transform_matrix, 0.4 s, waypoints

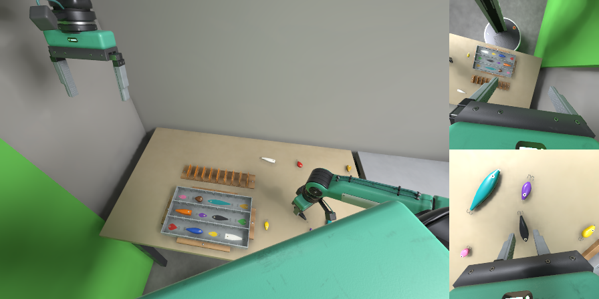R 340 -420 875, 0 0 -100, -22 97 0, 39. L 583 115 1380, -24 14 -96, 41 91 3, 110. Base. Head -19 50. Camera 127 -27 1648, 60 -21 -77, -32 -95 0
right matrix: -0.974 -0.225 0.000 0.340 -0.225 0.974 -0.002 -0.420 0.000 -0.002 -1.000 0.875; gripper: 0.039
left matrix: -0.880 0.408 -0.244 0.583 0.386 0.912 0.136 0.115 0.279 0.026 -0.960 1.380; gripper: 0.110
base: 0.000 0.000 0.000
head: -0.330 0.880

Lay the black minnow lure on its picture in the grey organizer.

right matrix: -0.974 -0.225 0.000 0.339 -0.225 0.974 -0.002 -0.421 0.000 -0.002 -1.000 0.862
left matrix: -0.880 0.408 -0.244 0.583 0.386 0.912 0.136 0.115 0.278 0.026 -0.960 1.380
